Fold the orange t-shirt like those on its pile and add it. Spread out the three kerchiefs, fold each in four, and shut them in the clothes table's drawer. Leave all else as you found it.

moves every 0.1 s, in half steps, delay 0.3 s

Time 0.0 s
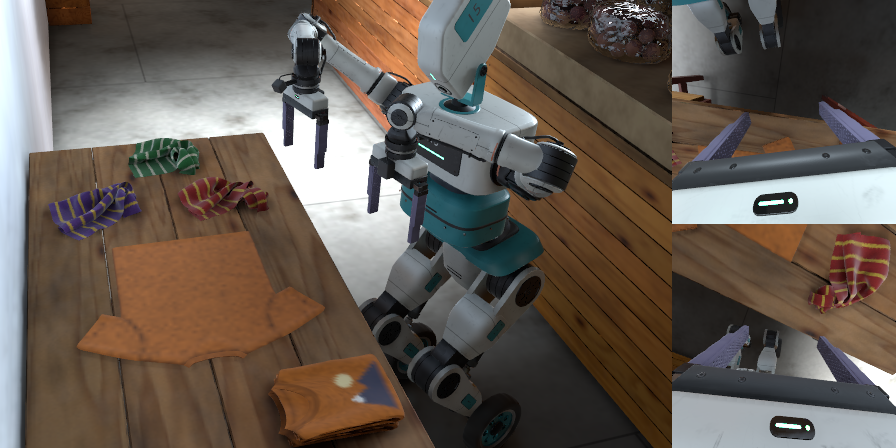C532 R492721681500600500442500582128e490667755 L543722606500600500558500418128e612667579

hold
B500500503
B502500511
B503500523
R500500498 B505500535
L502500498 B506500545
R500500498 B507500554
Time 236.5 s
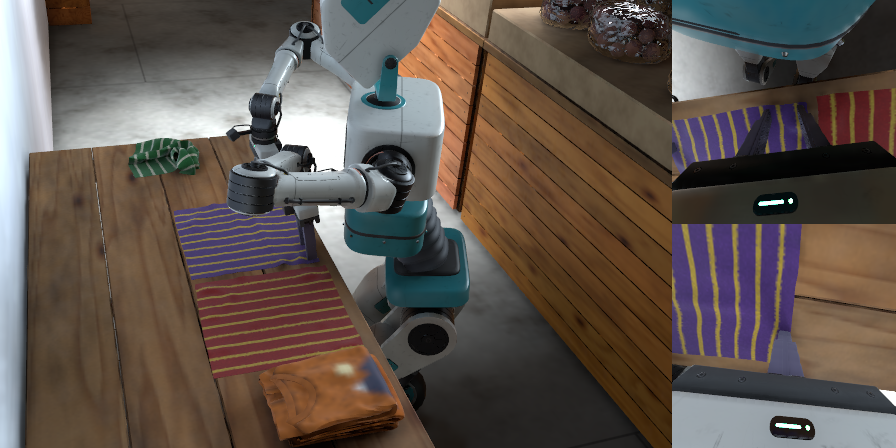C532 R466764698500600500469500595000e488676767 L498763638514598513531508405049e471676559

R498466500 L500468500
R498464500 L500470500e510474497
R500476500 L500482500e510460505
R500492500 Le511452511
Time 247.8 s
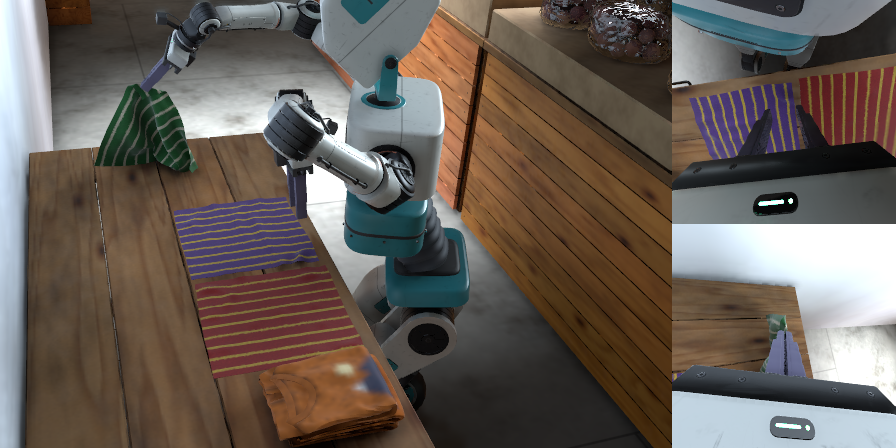C532 R386695729434573515494475597002e492658761 L491731632508600503531500405046e489645558

R512404523521484516500
R512410525519486515500e535478515
R507444515513490509500
hold
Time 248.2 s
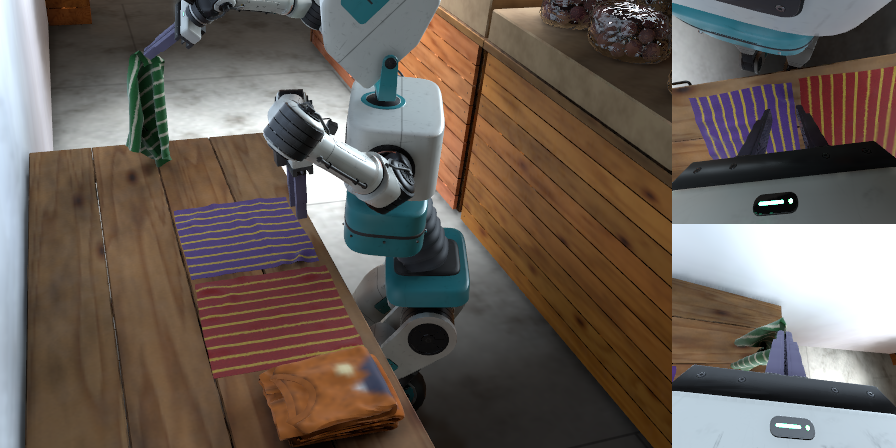C532 R388677733425564516487461591002e497654764 L491731632508600503531500405046e489645558

R498500500
hold
hold
hold
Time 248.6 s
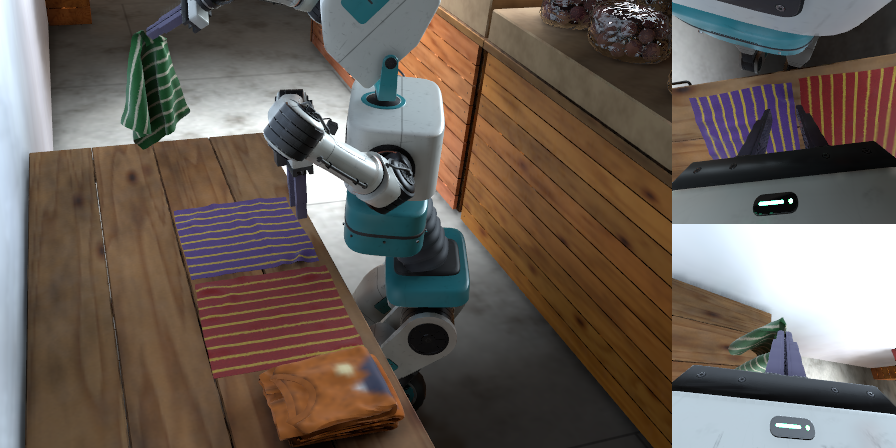C532 R390667736420558516484453587002e502651766 L491731632508600503531500405046e489645558

hold
hold
hold
hold
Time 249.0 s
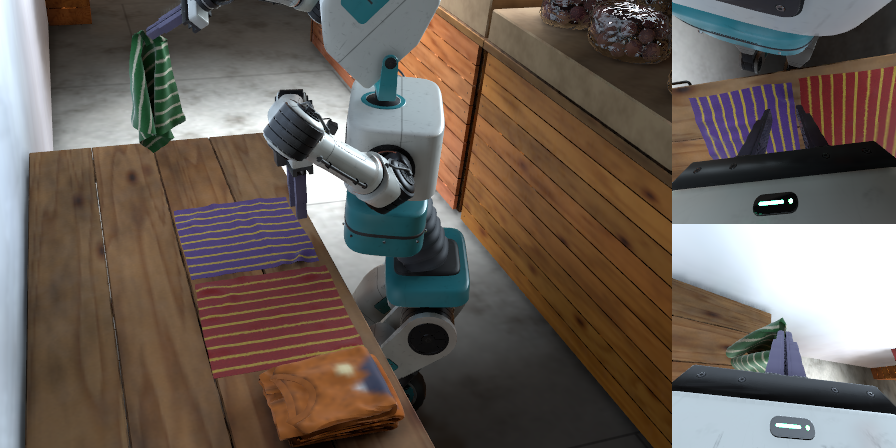C532 R390667736420558516484453587002e502651766 L491731632508600503531500405046e489645558

hold
hold
hold
hold
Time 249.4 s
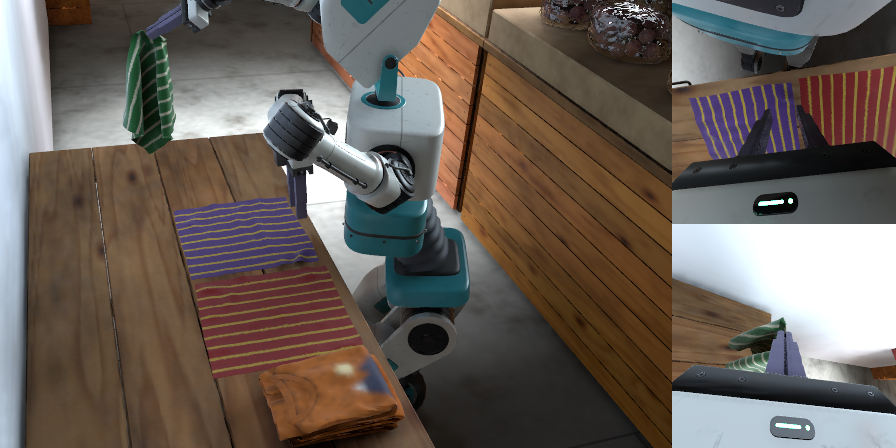C532 R390667736420558516484453587002e502651766 L491731632508600503531500405046e489645558

hold
hold
hold
hold
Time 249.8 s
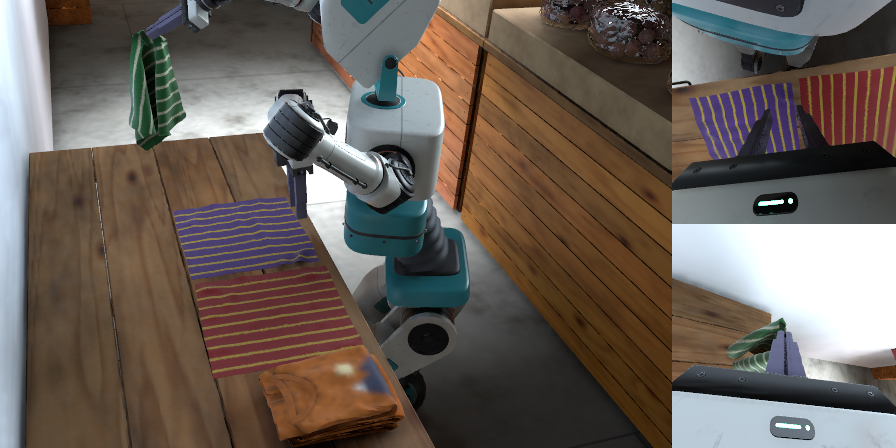C532 R390667736420558516484453587002e502651766 L491731632508600503531500405046e489645558

hold
hold
hold
hold
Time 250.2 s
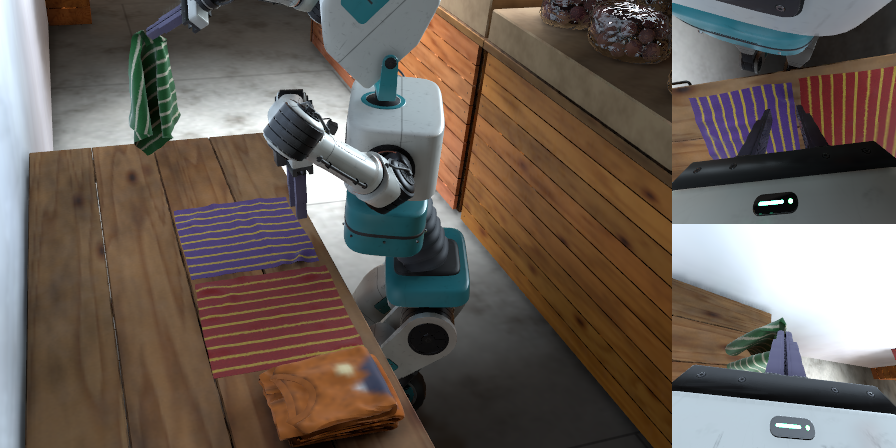C532 R390667736420558516484453587002e502651766 L491731632508600503531500405046e489645558

hold
hold
hold
hold
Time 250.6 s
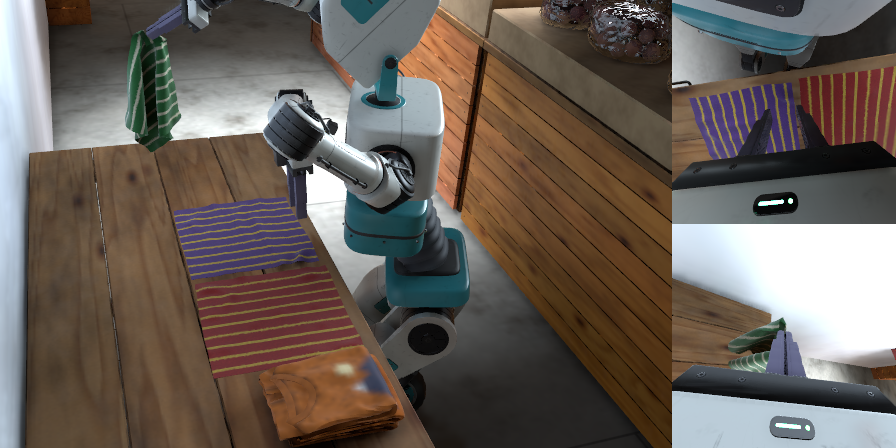C532 R390667736420558516484453587002e502651766 L491731632508600503531500405046e489645558

hold
hold
hold
hold
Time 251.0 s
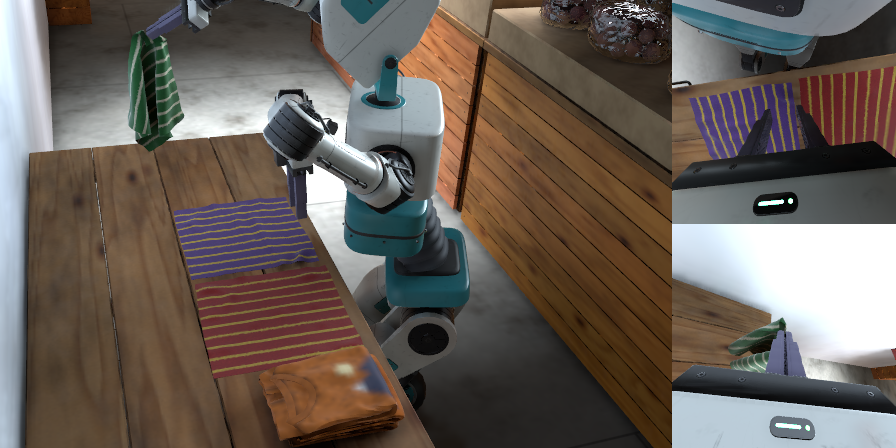C532 R390667736420558516484453587002e502651766 L491731632508600503531500405046e489645558

hold
hold
hold
hold
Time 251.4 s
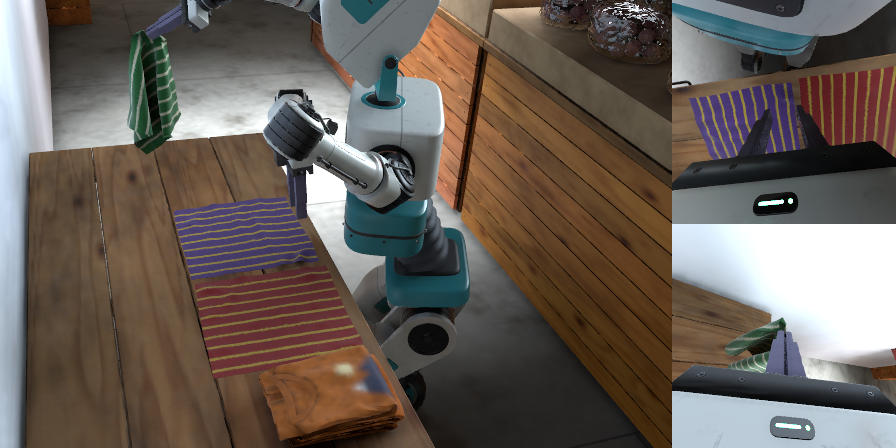C532 R390667736420558516484453587002e502651766 L491731632508600503531500405046e489645558

hold
hold
hold
hold
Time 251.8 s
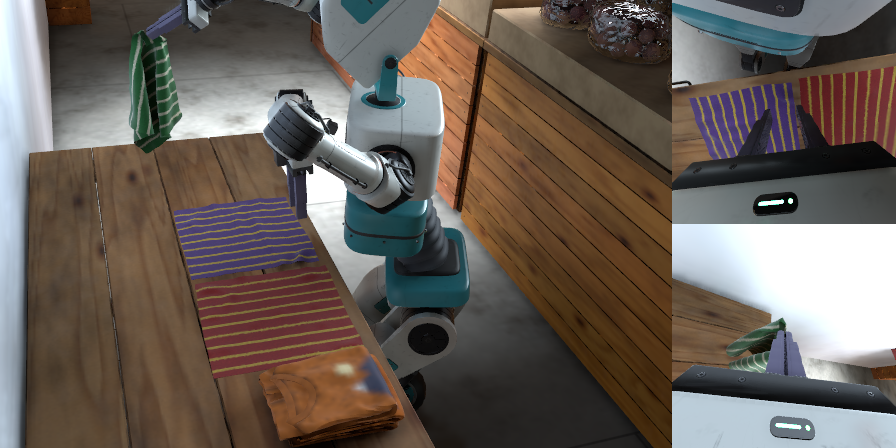C532 R390667736420558516484453587002e502651766 L491731632508600503531500405046e489645558

hold
hold
hold
hold
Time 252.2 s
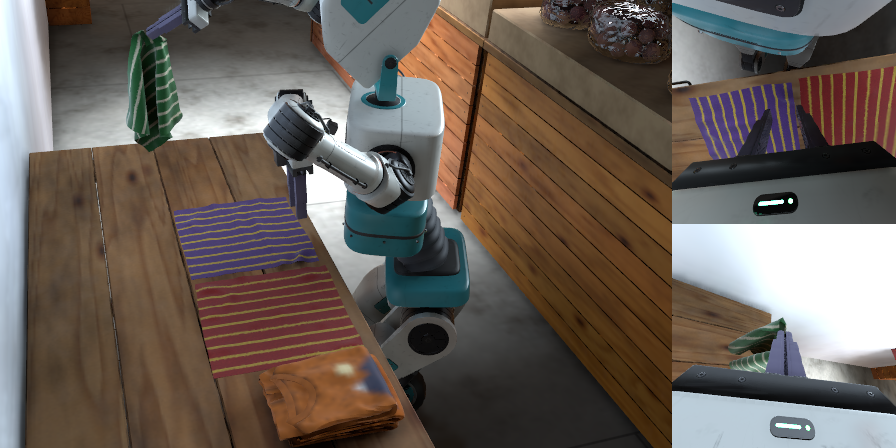C532 R390667736420558516484453587002e502651766 L491731632508600503531500405046e489645558

hold
hold
hold
hold
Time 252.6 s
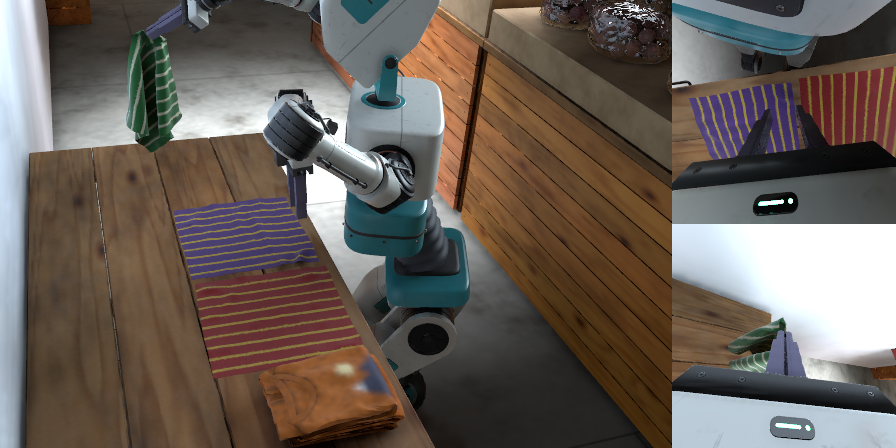C532 R390667736420558516484453587002e502651766 L491731632508600503531500405046e489645558

hold
hold
hold
hold
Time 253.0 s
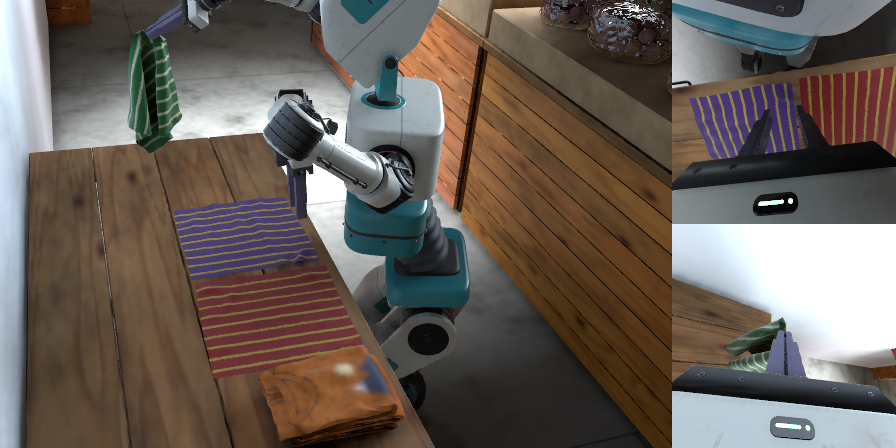C532 R390667736420558516484453587002e502651766 L491731632508600503531500405046e489645558

hold
hold
hold
hold
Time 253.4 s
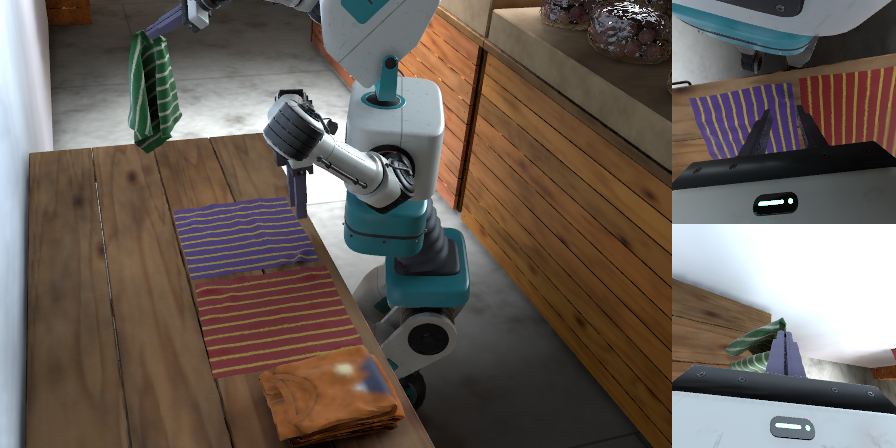C532 R390667736420558516484453587002e502651766 L491731632508600503531500405046e489645558

hold
hold
hold
hold
hold
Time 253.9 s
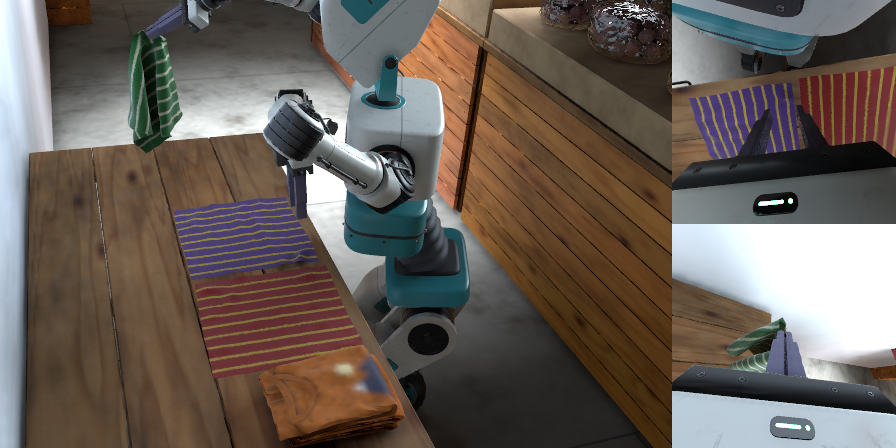C532 R390667736420558516484453587002e502651766 L491731632508600503531500405046e489645558

hold
hold
hold
hold
